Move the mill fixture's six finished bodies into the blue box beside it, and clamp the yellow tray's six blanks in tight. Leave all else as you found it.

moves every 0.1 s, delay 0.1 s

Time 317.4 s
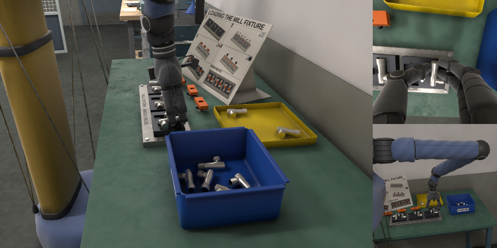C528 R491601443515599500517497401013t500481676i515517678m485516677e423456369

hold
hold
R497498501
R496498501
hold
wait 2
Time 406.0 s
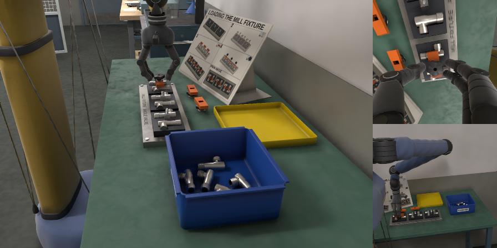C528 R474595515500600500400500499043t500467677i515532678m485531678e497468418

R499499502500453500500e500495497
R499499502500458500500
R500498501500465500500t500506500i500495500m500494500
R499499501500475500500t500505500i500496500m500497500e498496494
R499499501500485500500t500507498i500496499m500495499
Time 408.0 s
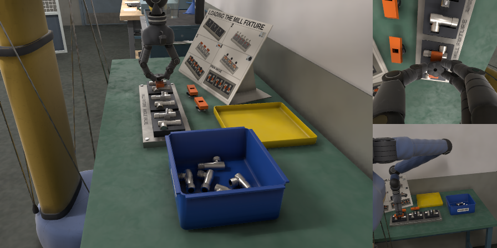C528 R474595515500600500402500483029t500473676i515523677m485525677e498467419

R498498502500531500500
R498499502500529500500e496500495
R498498502500526500500
R498498502500524500500
R498498502500522500500
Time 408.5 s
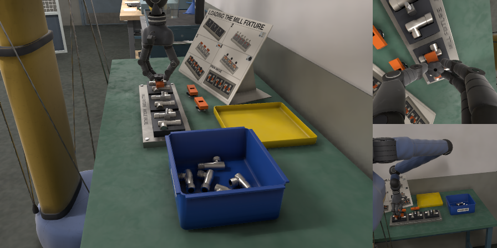C528 R474595515500600500406500533028t500473676i515523677m485526677e497468418

R499498502500520500500
R499498502500518500500
R499498503500517500500
R499498503500516500500
R499498502500516500500e497498496
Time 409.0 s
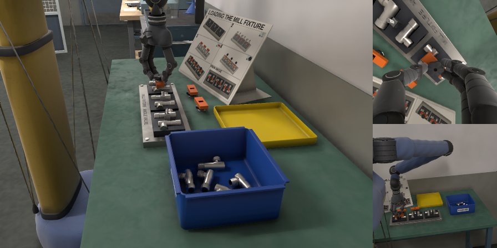C528 R474595515500600500421500562028t500473676i515523677m485525677e496470417

R499498502500516500500
R499498503500515500500
R499498503500515500500
R500498502500516499500
R500498502500516499500
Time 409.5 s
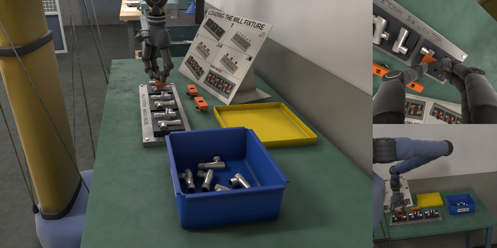C528 R474595515500600500440500580028t500473676i515523677m485526677e496470417

R500498503500515500500
R500498503500515500500
R500498502500515500500
R500498502500512500500e497498497
R500498503500508500500
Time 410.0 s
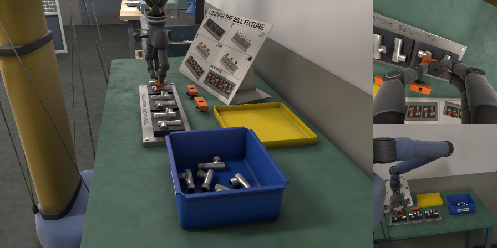C528 R474595515500600500461500592028t500474676i515523677m485526677e495471417

R500498503500506499500
R500498502500506499500
R500498502500507500500
R500498502500507500500
R501498502500507500500
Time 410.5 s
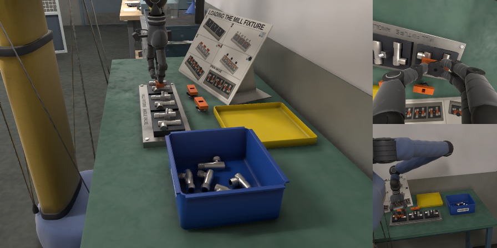C528 R474595515500600500470500595028t500474676i515523677m485526677e496471417

R501498503500506499500
R501498503500506499500
R501498502500507500500
R501498502500507500500
R501498502500507499500
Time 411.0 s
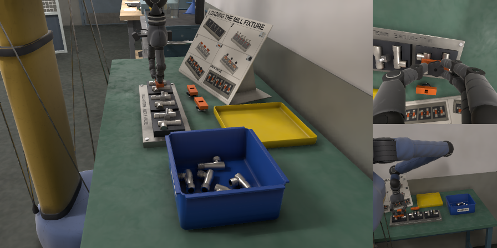C528 R474595515500600500478500598028t500474676i515523677m485526677e495471417

R501498502500507499500
R499499501500498500500
hold
hold
hold
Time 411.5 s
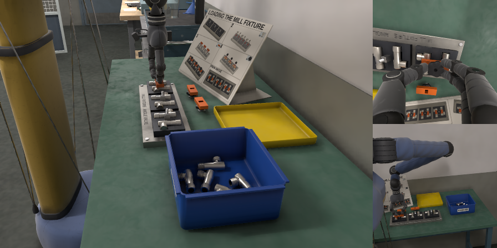C528 R474595515500600500478500598028t500474676i515523677m485526677e495471417

hold
Rt500511496i500493498m500490497
Rt500499500i500499500m500499500
Rt500499500i500501500m500501500
Rt500498500i500503500m500503500
Rt500497500i500504500m500504500
R499498501t500495500i500507500m500506500
R499491501t500495500i500508501m500504500
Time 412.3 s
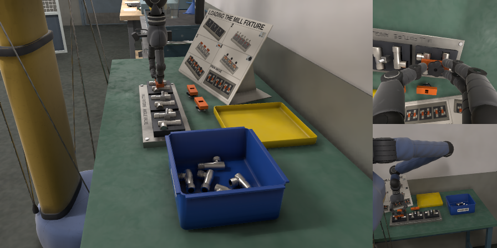C528 R474595515500600500479500598036t500470676i515527677m485530678e495471416

R500484501i500506501
R504479501500499502500
R511479501499498504500t500495500i500505500m500504500
R527484501499495507500t500487500i500513500m500513500e502478497
R540492501499492509500t500480500i500520500m500520500e504481501
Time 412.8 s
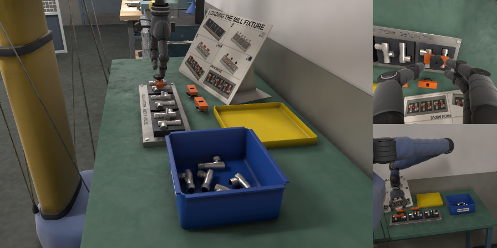C528 R477587515496600500477499597050t500463676i515536678m485535678e496466416

R545505500499491511500e507490507
R543517500499492511500m500510500e511499514
R536524501499493509500e512507517
R528524501499494507500
R518518500499496504500
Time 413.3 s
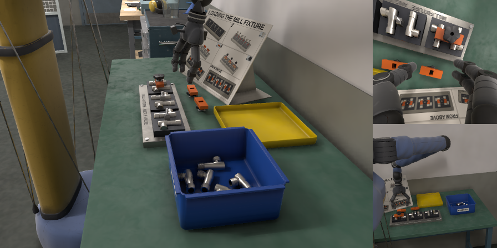C528 R498594514478597497463495593086t500445676i515554678m485554678e501462422

R512511500499498502500
R506506501499498501500
R503503501
hold
hold
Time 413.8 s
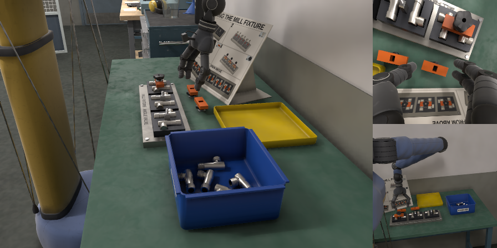C528 R504599514474596494460494591087t500445676i515554678m485554678e504465427

R499499501
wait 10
R499506502
R500514502
R499517502
R499514501
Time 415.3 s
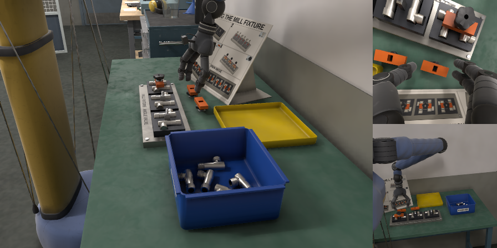C528 R504602514474596494460495591087t500445676i515554678m485554678e505467428

R499509501
R499505501t500505500i500495500m500496500
Rt500513500i500488500m500488500
R499500501i500488500m500488500
Rt500501500i500499500m500499500
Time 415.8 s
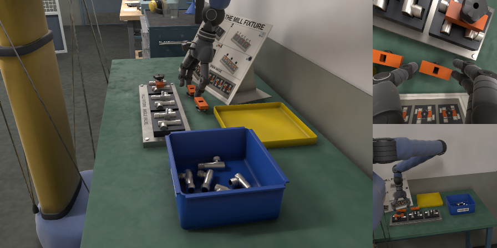C528 R504607514474596494460495591077t500450676i515549678m485550678e505470429

Rt500502500i500501500m500498500
Rt500509499i500496500m500493500
Rt500515498i500490499m500488499
hold
Rt500516497i500490498m500482497
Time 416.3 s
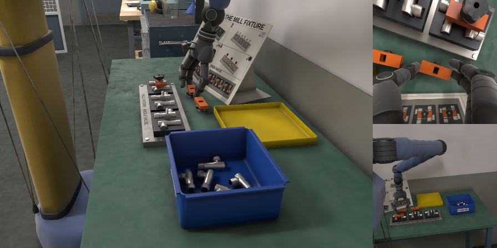C528 R504607514474596494460495591067t500455676i515541678m485548678e504470429

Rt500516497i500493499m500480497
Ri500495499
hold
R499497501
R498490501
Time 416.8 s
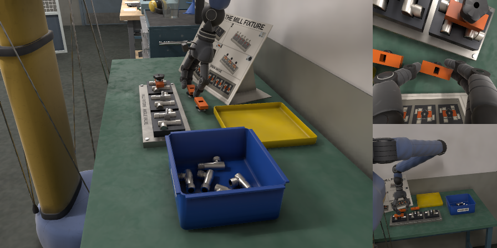C528 R504607514474597494460495591060t500457676i515531676m485549678e504470429

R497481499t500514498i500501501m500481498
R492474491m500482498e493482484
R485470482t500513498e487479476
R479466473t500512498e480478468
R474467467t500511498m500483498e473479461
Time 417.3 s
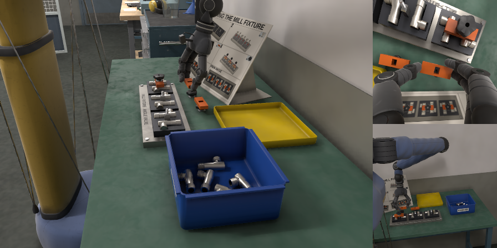C528 R501598511475597495460495591060t500458676i515532677m485550678e502464423

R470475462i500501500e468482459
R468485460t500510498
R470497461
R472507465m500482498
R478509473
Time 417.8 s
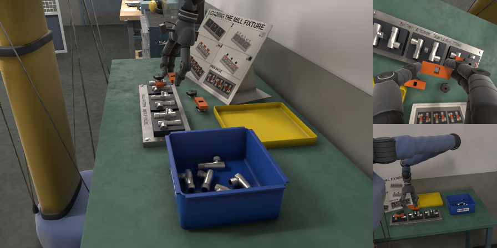C528 R486588491475597495460495591061t500458676i515532677m485550678e485456403

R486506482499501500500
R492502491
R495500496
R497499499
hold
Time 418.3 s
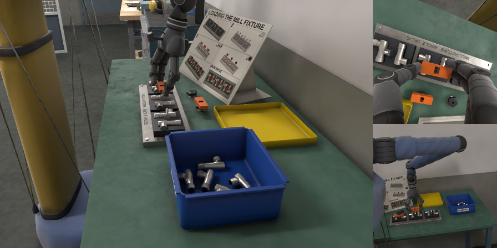C528 R479592481475597494461495592061t500458676i515532677m485549678e476458395

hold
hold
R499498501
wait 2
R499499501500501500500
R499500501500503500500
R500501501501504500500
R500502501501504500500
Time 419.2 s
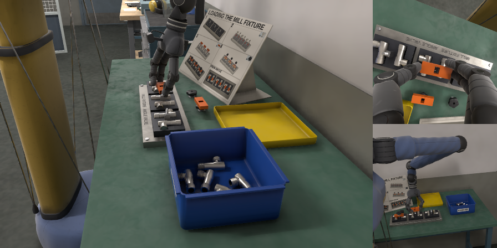C528 R479592481474596495463495593061t500458676i515533677m485549678e475458395

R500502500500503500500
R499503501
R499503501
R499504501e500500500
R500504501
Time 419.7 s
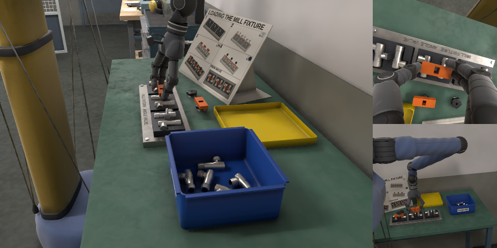C528 R479594481474596496466494594061t500458676i515533677m485549678e475460394

R500503501
R499503501
R498504501
R498504501
R499504501
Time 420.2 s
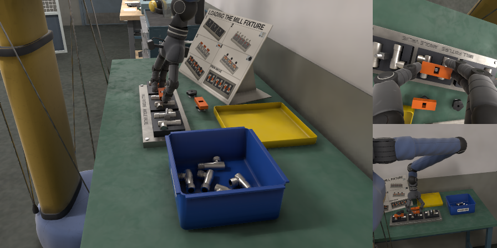C528 R479597481474596496466494594061t500457676i515533677m485549678e475461395

R499504501t500512498i500499500m500482497
R500504501
R500503502
R499498501
hold
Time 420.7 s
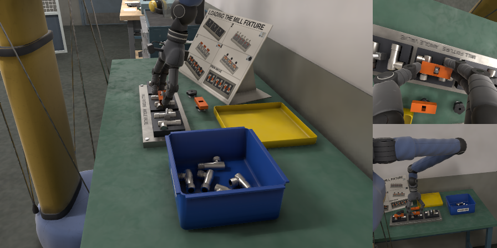C528 R479600481474596496466494594061t500457676i515532677m485549678e476462396

hold
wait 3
Rm500483498
R500499502t500506499m500492499
R500499502500501500500t500499500m500501500
Rt500498500i500502500m500501500
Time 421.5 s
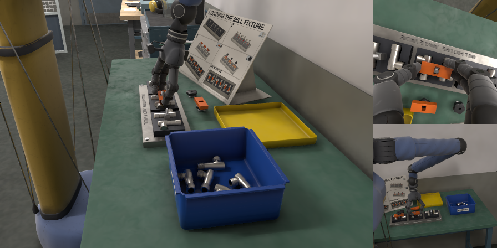C528 R479600481474596496466495594061t500456676i515532677m485549678e476462395

Rt500497500i500503500m500503500
Rt500497500i500505500m500503500
R499497501t500492500i500515501m500508500
R498489501t500492500i500517501m500506500
R499481501500498499500t500505500i500496501m500495500
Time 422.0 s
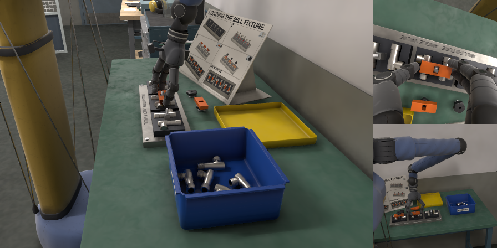C528 R479599481474596497467494594077t500449676i515542678m485556678e475462395

R501478504500491499500t500512500m500488500
R503480508500481499500t500512500i500488500m500488500
R507487513500467498500t500510500m500488500e526493520
R509493517501456497500t500505500m500488500e532494527
R511496519502451497500t500501500m500495500e531496529
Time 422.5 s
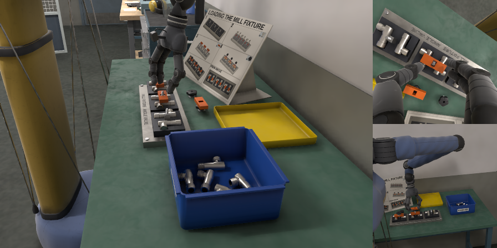C528 R481591484479597489436495576054t500462677i515534678m485542678e481458399

R511496519502450497500t500504499i500496499e525498524
R509496517503450498500t500502500i500499500m500497500e518498519
R509495516503450498500t500503500i500498500e512497512
R510495517504451498500t500507499i500495499m500492499e506498508
R510496517504452499500t500500501i500501500m500498500e502497502
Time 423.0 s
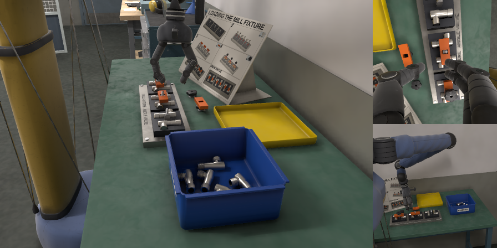C528 R488589493497599483400496495045t500466676i515532678m485535678e494456412

R510499516504454500500t500498500
R509502515503455501500
R509505514503457501500t500498500
R509507515503458501500e494503492
R509508514503458501500e493503492
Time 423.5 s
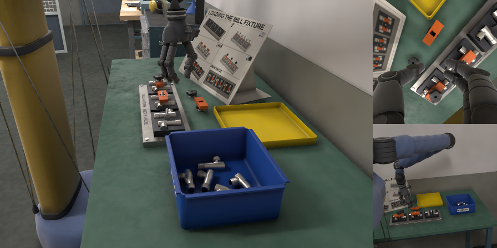C528 R494590501506599491436497423046t500465676i515533678m485534678e495456413

R510509514503457502500e494502494
R509509514503456503500
R510509515502455503500
R510509515501455503500e504502505
R511510516501455503500e509498510
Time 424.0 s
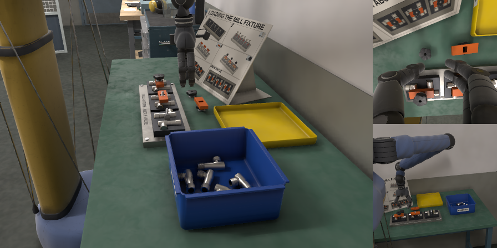C528 R500596508505600499512498401046t500465676i515533678m485534678e496458414

R510509516500455503500
R508507513500462502500
R506504510500473501500
R503502506500484501500
R501501503500491501500
